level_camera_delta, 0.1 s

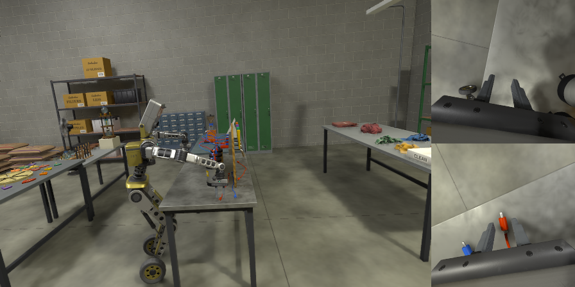R -23 731 1634, -6 96 -26, -97 0 24, 36. L -341 619 2480, 1 97 26, 100 0 -5, 36. Base. Camera 1500, -2 21 98, 100 7 0

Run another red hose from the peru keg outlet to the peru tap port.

R500510500500500500500 B500500500
